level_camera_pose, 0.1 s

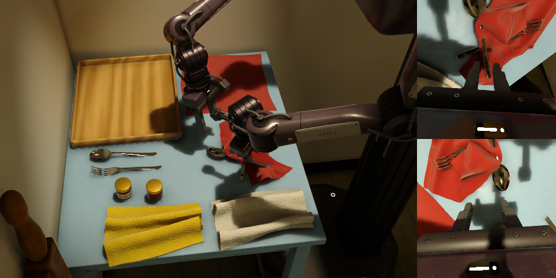R -1 955 905, 20 97 -12, -51 0 -86, 50. L 116 973 800, 15 97 22, 56 -26 79, 23. Base. Camera 1039, 0 75 66, 100 0 0
R500739476520597488449500414050 L529743450515597522556474579023 B500500500

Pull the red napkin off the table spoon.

R500740474518598490453500412050 L530743448512598515562480576023
